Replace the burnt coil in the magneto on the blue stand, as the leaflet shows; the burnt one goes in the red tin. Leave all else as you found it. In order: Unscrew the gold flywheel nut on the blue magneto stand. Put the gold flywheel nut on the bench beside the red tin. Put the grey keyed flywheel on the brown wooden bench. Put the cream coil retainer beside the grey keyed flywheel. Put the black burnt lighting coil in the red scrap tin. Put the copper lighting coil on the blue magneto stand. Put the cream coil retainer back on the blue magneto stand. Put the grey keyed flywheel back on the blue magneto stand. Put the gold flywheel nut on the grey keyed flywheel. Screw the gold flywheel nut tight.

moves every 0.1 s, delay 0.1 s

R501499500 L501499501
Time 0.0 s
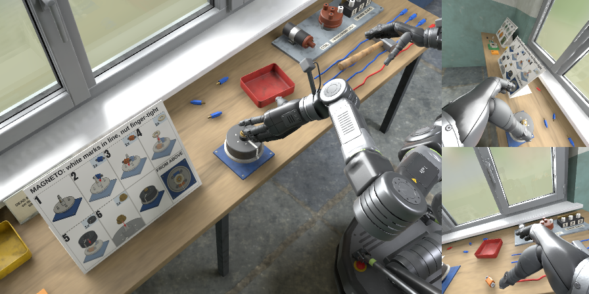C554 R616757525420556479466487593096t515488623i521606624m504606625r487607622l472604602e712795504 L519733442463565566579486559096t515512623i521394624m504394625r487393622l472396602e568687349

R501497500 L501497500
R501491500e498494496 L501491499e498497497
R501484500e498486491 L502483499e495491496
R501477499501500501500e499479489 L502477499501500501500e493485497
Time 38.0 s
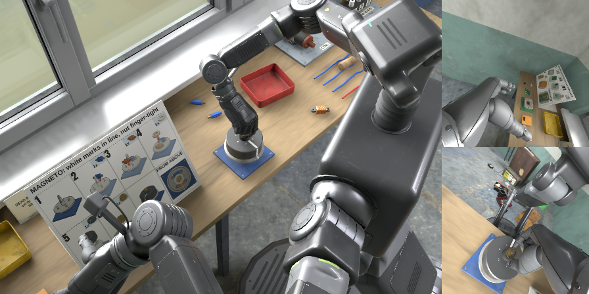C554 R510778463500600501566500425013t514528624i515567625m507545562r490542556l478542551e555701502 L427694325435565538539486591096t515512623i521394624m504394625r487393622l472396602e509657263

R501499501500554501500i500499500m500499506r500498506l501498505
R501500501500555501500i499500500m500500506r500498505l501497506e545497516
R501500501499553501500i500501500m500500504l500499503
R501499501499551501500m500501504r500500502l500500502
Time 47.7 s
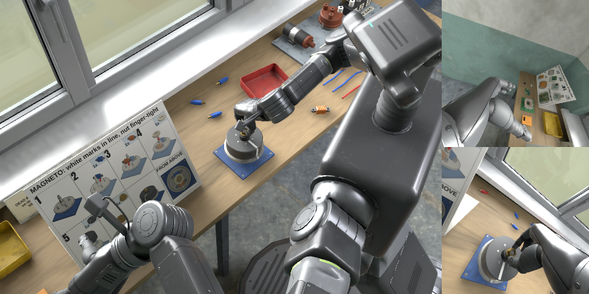C554 R511777463500600500441500581007t515531625i515562626m506543574r490540566l479539559e582730499 L428694324435565538539486591096t515512623i521394624m504394625r487393622l472396602e509657263

R500500501500478500500t501508498i501493498m500500499l500500499
R500500501500462500500t501515495i502487495m500500497r500500497l500500497e527470521
R500500501499451500500t501519494i503483494l501500497
R500499501499446500500i503484494m500500497r500500497
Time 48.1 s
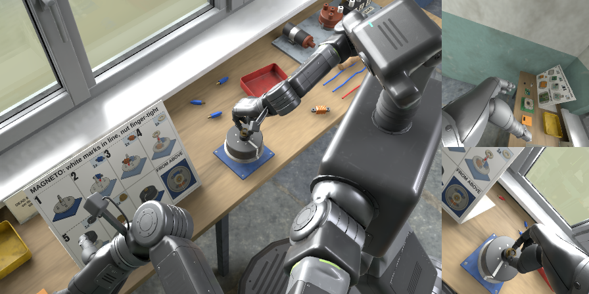C554 R511778463501600501415500553005t516532624i515561625m506544572r490540564l478539558e588724503 L428694324435565538539486591096t515512623i521394624m504394625r487393622l472396602e509657263

R501499501499446500500i503483494m500500497r500500497l501501498
R500500501499450500500m500500497l500500498e511466512
R500500501499456501500m500500497r500500497l500500498e497464511
R500500501499464501500m500500497r500500497l500500498e487465509
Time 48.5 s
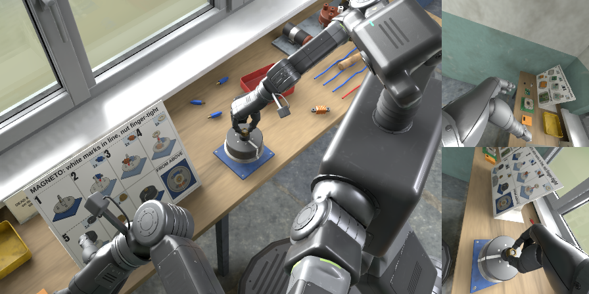C554 R511777463501600501402501480005t515533624i516561625m507544569r490540561l479540555e597709510 L428694324434565538539486591096t515512623i521394624m504394625r487393622l472396602e509657263

R500499501499469500500e482467507
R500499501499470499500m500500497r500501498l500501498e478472504
R500500501500470500500
R500500502500471500500m500500497r499501498l500501498
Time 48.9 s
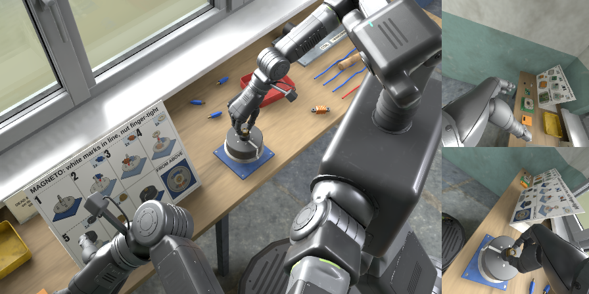C554 R510777463500600500422501438005t516533624i516561626m507544566r491541558l479540553e590695513 L428694324435565538539486591096t515512623i521394624m504394625r487393622l472396602e509657263

R500499501500471500500
R500500501500469500500
R500500501500459499500m500501499r500502499l500501499e475508495
R500499501500449499500
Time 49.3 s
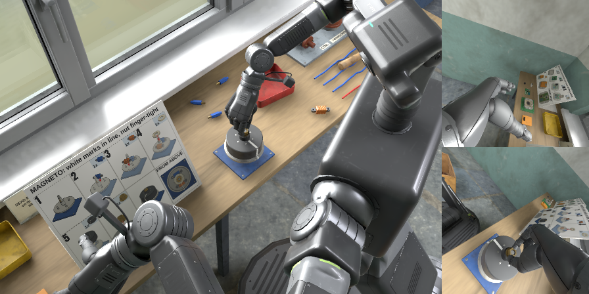C554 R510777463500600501456501410004t516533624i516562626m507544563r490541556l478541551e584696512 L428694324435565538539486591096t515512623i521394624m504394625r487393622l472396602e509657263

R500500500500444500500e456508488
R500499500500443500500
R500499500500443499500e451502481
R500499500500443499500
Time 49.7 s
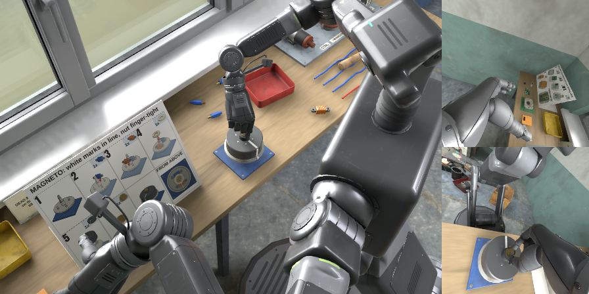C554 R510777463499600500534500406005t516533624i515562626m507545563r490543556l478542550e567699508 L428694325435565538539486591096t515512623i521394624m504394625r487393622l472396602e509657263

R501499500501442499500e457498478
R501499500501443500500
R501499501501443500500e466493479
R501499501501446500500
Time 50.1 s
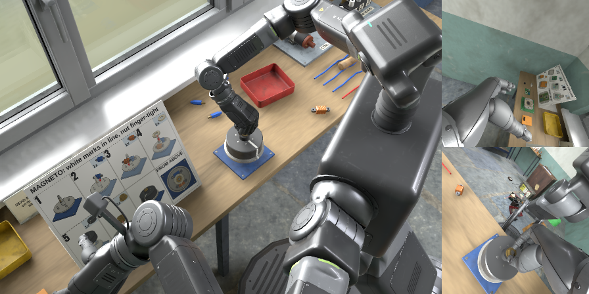C554 R510777463499600499593500462005t516533624i515562626m507545563r490543556l478542550e550698500 L427694324435565538539486591096t515512623i521394624m504394625r487393622l472396602e509657263

R501498501501458500500
R501498500501473500500
R501497500501484500500
R500497501501491500500
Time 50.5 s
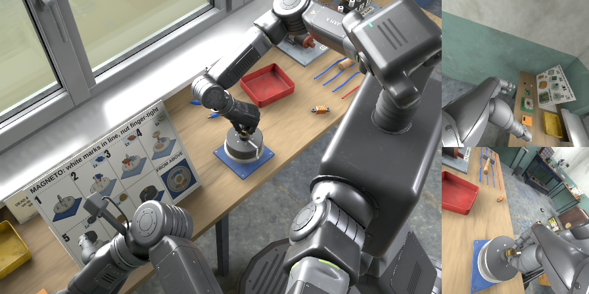C554 R511777463500600500599500515005t515533624i516562626m507545563r490543556l478542550e542696495 L427694324435565538539486591096t515512623i521394624m504394625r487393622l472396602e509657263

R500497501500496500500
hold
hold
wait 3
R502500500
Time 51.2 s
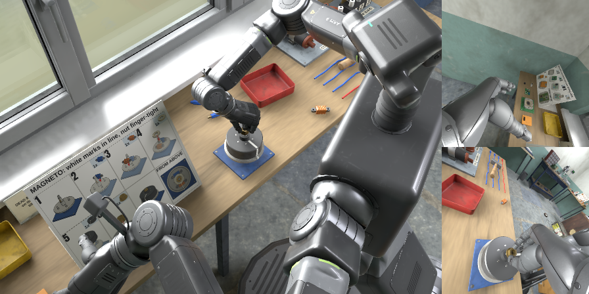C554 R510776463500600500598500521005t515533624i516562626m507545563r490543556l478542550e542695494 L427694324435565538539486591096t515512623i521394624m504394625r487393622l472396602e509657263

hold
hold
hold
R501490501
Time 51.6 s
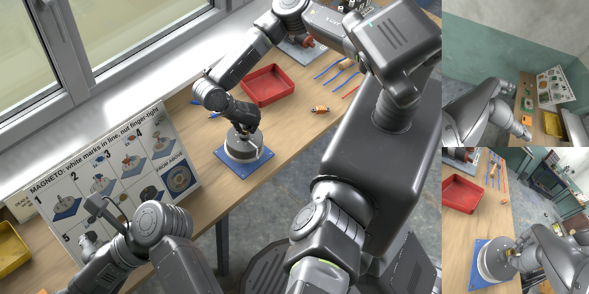C554 R511776463500600500598500521005t515533624i516562626m507545563r490543556l478542550e542695494 L427694324435565538539486591096t515512623i521394624m504394625r487393622l472396602e509657263

R501482502500502500500
R501486510500514500500e507492507
R501496520500528500500e515498512
R500504528500538500500e521504515
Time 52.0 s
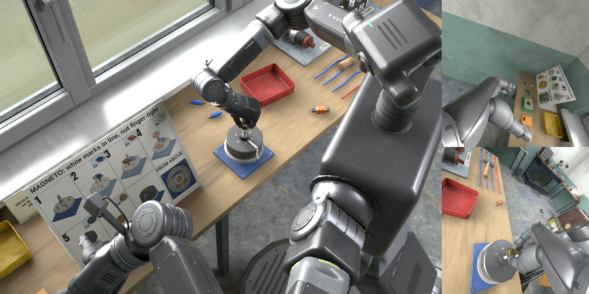C554 R511771465500600500600500507005t515533624i516562626m507545563r490543556l478542550e544693496 L427694324435565538539486591096t515512623i521394624m504394625r487393622l472396602e509657263

R501508530500543500500e526509516
R501511531500544500500e527509515
R501511531499544500500e527508514
R501511531500545501500e529508514
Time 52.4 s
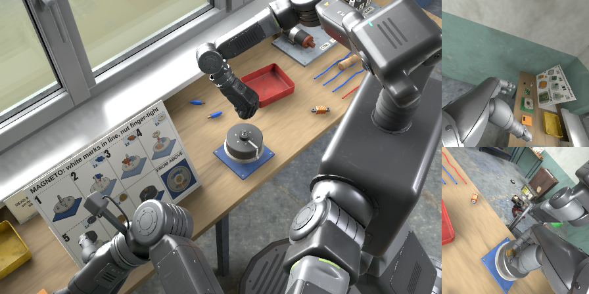C554 R511775478500600500585500448005t515533624i516562626m507545563r490543556l478542550e553695502 L428694325435565538539486591096t515512623i521394624m504394625r487393622l472396602e509657263

R501510531500544501500e530507513
R501511531500544501500e531507511
R501513531500544501500e531507510
R502518530500544500500e529509508
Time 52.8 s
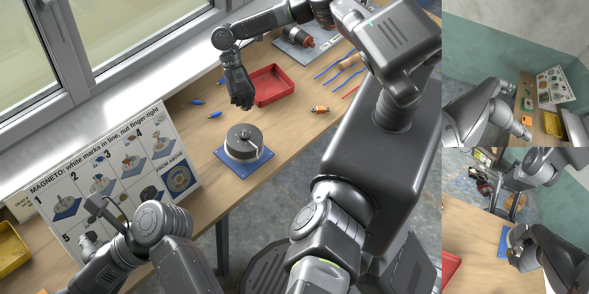C554 R511780491500600500535500406005t515533624i516562626m507545563r490543556l478542550e566699507 L428694324435565538539486591096t515512623i521394624m504394625r487393622l472396602e509657263

R502526529500541500500e526512505
R501536520500529501500e512518499
R500544511500516501500e499523493
R499540503
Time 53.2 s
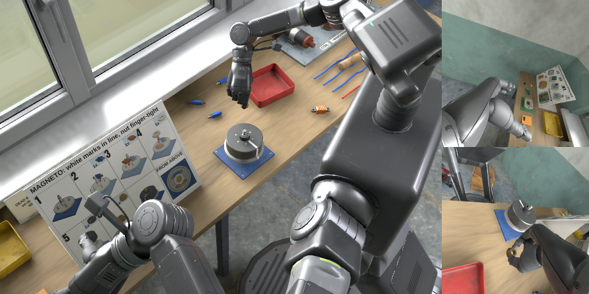C554 R512793501500600500484500401005t515533624i516562626m507545563r490543556l478542550e575704509 L428694325434565538539486591096t515512623i521394624m504394625r487393622l472396602e509657263

R500532500
R500519499501500501500
R500511499
R501505500
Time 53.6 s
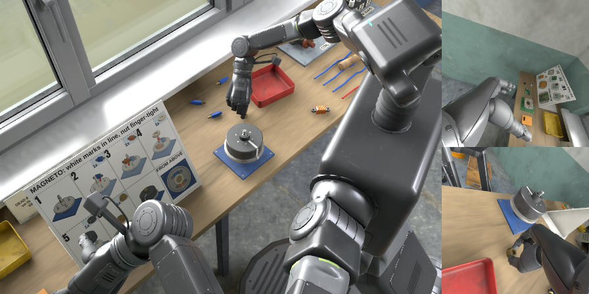C554 R512805501500600500481500402005t515533624i516562626m507545563r490543556l478542550e572712505 L427694325435565538539486591096t515512623i521394624m504394625r487393622l472396602e509657263

Rt503516495i503482493
hold
R500500500
hold
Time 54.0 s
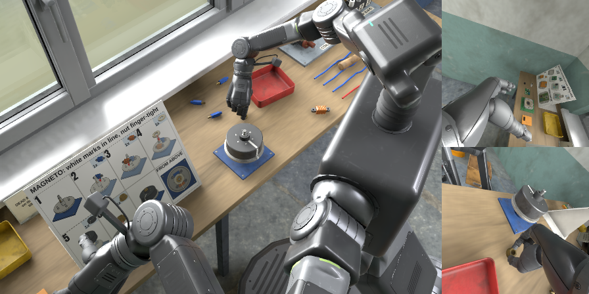C554 R512806501500600500481500402005t515533624i516561625m507545563r490543556l478542550e571713505 L428694324435565538539486591096t515512623i521394624m504394625r487393622l472396602e509657263

hold
hold
R499500500
hold
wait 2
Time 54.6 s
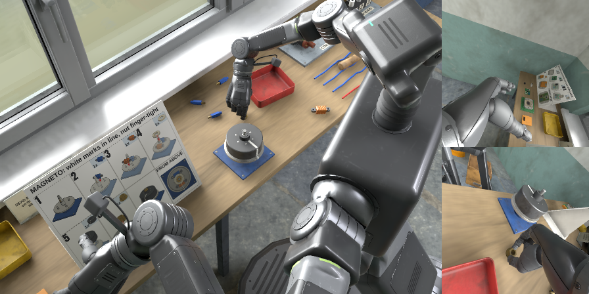C554 R512806501500600500481500402006t515532624i516561625m507545563r490543556l478542550e571713505 L428694325435565538539486591096t515512623i521394624m504394625r487393622l472396602e509657263

Rt501509497i501491497
Rt499500500i500499500
Rt500499500i500501500
Rt500499500i500502500
Rt500499500i500502500
Rt500498500i500503500
Rt500491500i499509500m500499504r500499504l500499503
Rt500487500i499514500m500499506
Rt500484500i499518500m500500507r500498507l501498506
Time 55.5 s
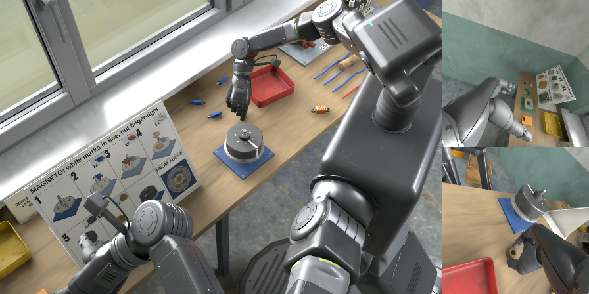C554 R512806501500600501481500402016t515525625i515568625m507544565r490542558l478541552e571713505 L428694325435565538539486591096t515512623i521394624m504394625r487393622l472396602e509657263

Rt500483500i500522499m500500506l500499503
Ri500514499m499500505r500501503l501498503
Ri500504500m499500504r500500502l501499503
Rr500500502
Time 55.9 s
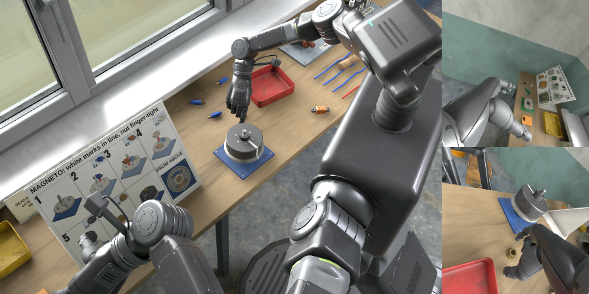C554 R512806501500600501481500402045t515507625i515590625m506544572r490541563l478539557e571713505 L428694325435565538539486591096t515512623i521394624m504394625r487393622l472396602e509657263

Rm500500501
Rr500499501l500500501
R500499500t500501500r500499501
R500493500
R500483501
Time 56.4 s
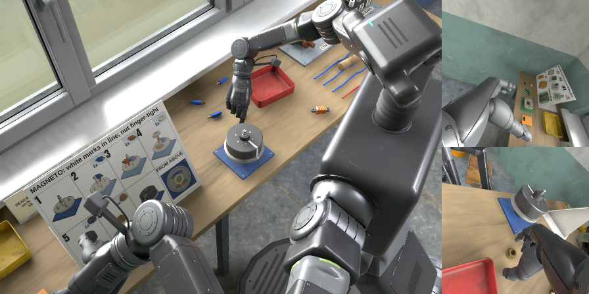C554 R512805501500600500481500402045t515506625i515588625m506544574r490540566l479539559e571713505 L428694325435565538539486591096t515512623i521394624m504394625r487393622l472396602e509657263

R501472501
R501462500e512476511
R500456493500503500500e516472512
R500457482499509500500e524475511
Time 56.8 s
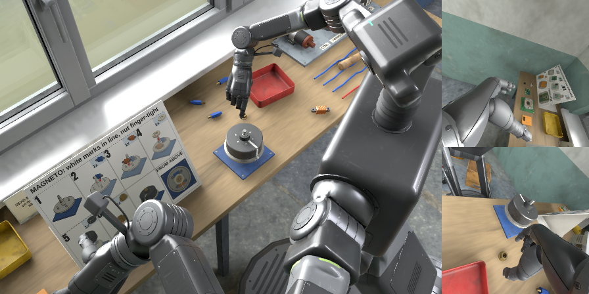C554 R511792501499600501481501402044t515506625i515588625m506544574r490540566l479539559e575707508 L428694325435565538539486591096t515512623i521394624m504394625r487393622l472396602e509657263

R500463470499515500500e527477510
R500472460500520499500
R500478453500523499500
R499480451500524500500
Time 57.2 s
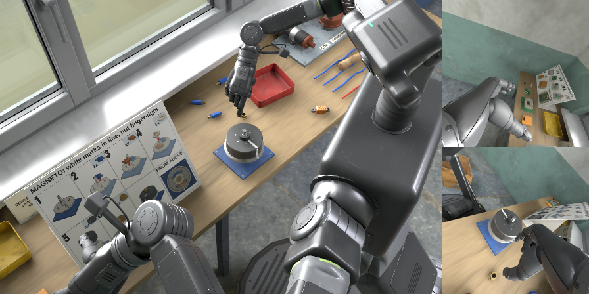C554 R511778487500600501458501409044t515506625i515588625m506544574r490540566l479539559e585696512 L428694325435565538539486591096t515512623i521394624m504394625r487393622l472396602e509657263

R499482453499523501500
R500484457499521500500e500484501
R500490464499518500500e495484501
R499501476499512500500
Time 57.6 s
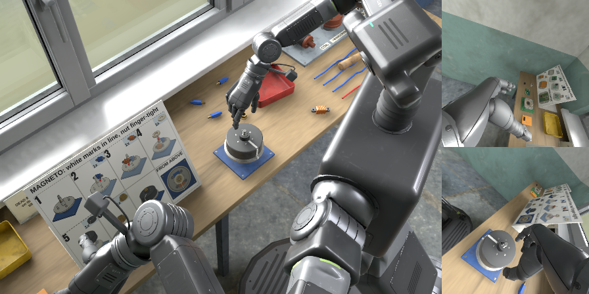C554 R511771468500600502432501427044t515506625i515588625m506544574r490540566l479539559e590690513 L428694324434565538539486591096t515512623i521394624m504394625r487393622l472396602e509657263

R500509488499507500500
R500507496
R501503500
hold
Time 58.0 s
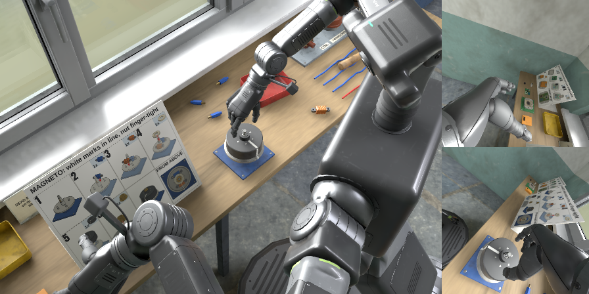C554 R510773463500600501425501433044t515506625i515588625m506544574r490540566l479539559e587689513 L428694324435565538539486591096t515512623i521394624m504394625r487393622l472396602e509657263

hold
hold
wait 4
Re504506500
Re509517499
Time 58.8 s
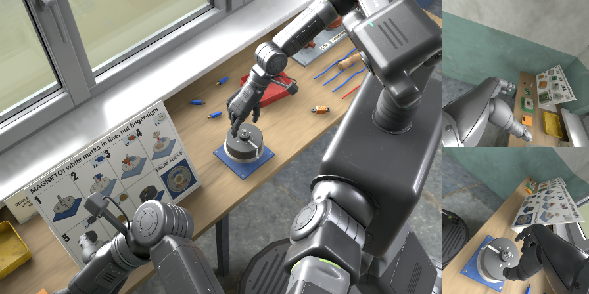C554 R511774463500600501425501433044t515506625i515588625m506544574r490540566l479539559e587689513 L428694324435565538539486591096t515512623i521394624m504394625r487393622l472396602e509657263

Re512523498
Re512524497
Re512522497
Re510522496
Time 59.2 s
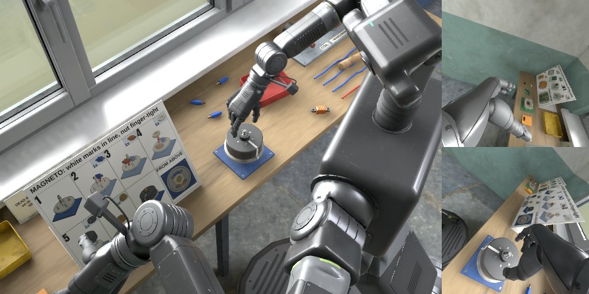C554 R511774463500600501425501433044t515506625i515588625m506544574r490540566l479539559e591697513 L428694324435565538539486591096t515512623i521394624m504394625r487393622l472396602e509657263

Re509522495
Re509522494
Re508522493
Re508523492
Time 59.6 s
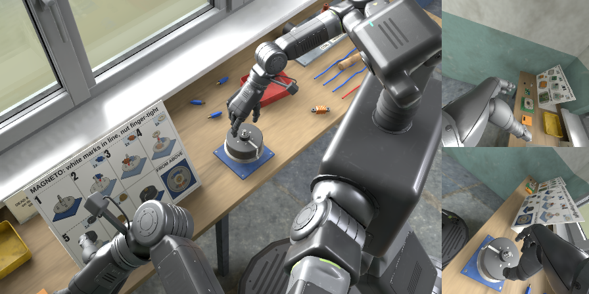C554 R511774463500600501425501433044t515506625i515588625m506544574r490540566l479539559e596706511 L428694324435565538539486591096t515512623i521394624m504394625r487393622l472396602e509657263

Re507524491
Re507525490
Re506525489
Re505526487
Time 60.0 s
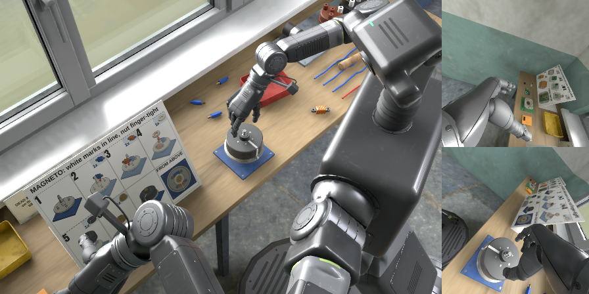C554 R511774463500600501425501433044t515506625i515588625m506544574r490540566l479539559e599716507 L428694324435565538539486591096t515512623i521394624m504394625r487393622l472396602e509657263

Re505527485
R499500500e504528483
Re502529481
Re501530478
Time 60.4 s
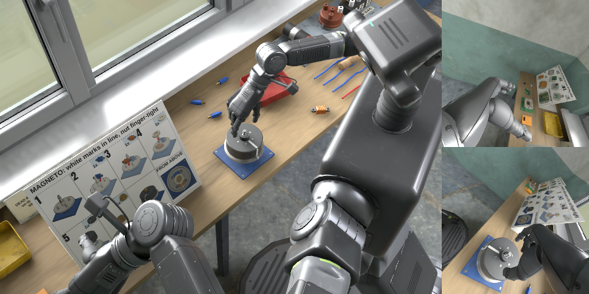C554 R511774463500600501425500433044t515506625i515588625m506544574r490540566l479539559e601728501 L428694324435565538539486591096t515512623i521394624m504394625r487393622l472396602e509657263

Re500531475
Re498531473
Re496531470
Re493530468
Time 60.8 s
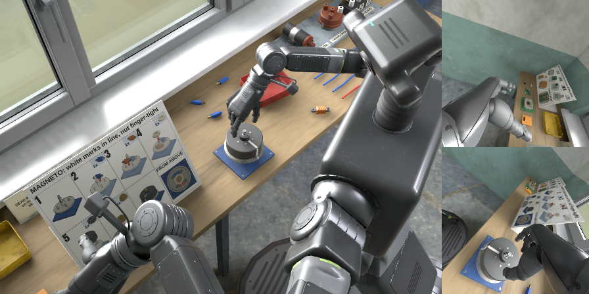C554 R510774463500600501425500433044t515506625i515588625m506544574r490540566l479539559e601741490 L428694324435565538539486591096t515512623i521394624m504394625r487393622l472396602e509657263

Re491529466
Re489526465
R500499501e491516476
Re496506490
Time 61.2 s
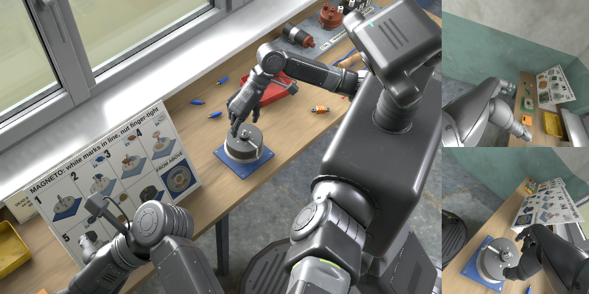C554 R511774463500600500425500434044t515506625i515588625m506544574r490540566l479539559e598753476 L428694324435565538539486591096t515512623i521394624m504394625r487393622l472396602e509657263

hold
R500500501
hold
R500501501t500501500i500497500
R500505501t500503500i500495500
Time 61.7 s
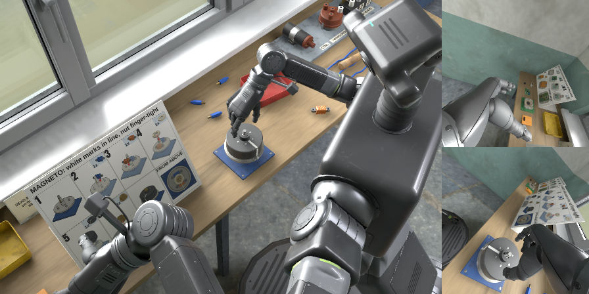C554 R511774463500600501425501433044t515506625i515588625m506544574r490540566l479539559e597755473 L428694324435565538539486591096t515512623i521394624m504394625r487393622l472396602e509657263

R500510501
R500513501i500495500
R500514501t500502500i500495500
R500512501t500502500i500495500
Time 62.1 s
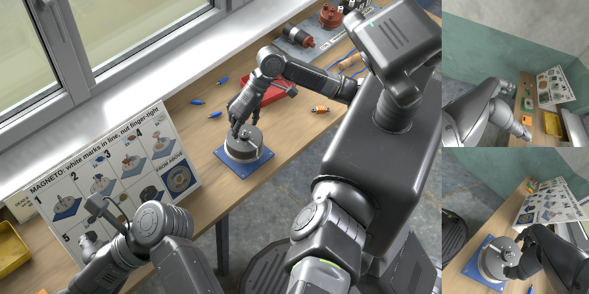C554 R511777463500600501425501433039t515509625i515582625m506544574r490540566l479539559e598755472 L428694324435565538539486591096t515512623i521394624m504394625r487393622l472396602e509657263

R500509501t500502500i500495500
R500508501t500503500i500495500
R500506501t500503500i500495500
R500503501t500504500i500495500
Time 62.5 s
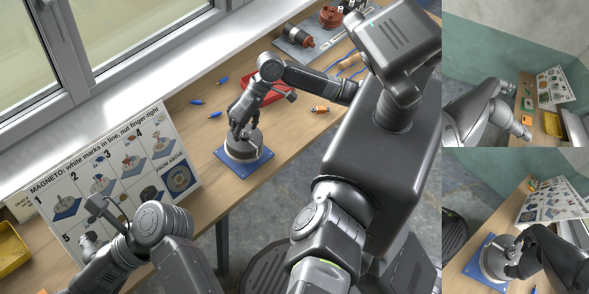C554 R511782463500600501425501433034t515511625i515576626m506544574r490540566l479539559e599756471 L428694324435565538539486591096t515512623i521394624m504394625r487393622l472396602e509657263

Rt500504500i500495500
Rt500504500i500494500
Rt500505500i500494500
Rt500505500i500494500
